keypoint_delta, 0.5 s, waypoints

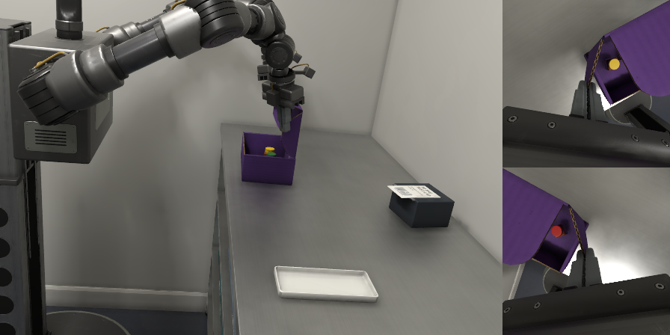R 130 359 1310, 19 96 18, 67 0 -74, 2. L 120 360 1597, 20 97 -17, -62 -1 -78, 2. Base. Camera 543, 4 35 94, 99 -11 0

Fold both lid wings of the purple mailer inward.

R481500532521500479503500479 L483500468520500521503500520 B500500500
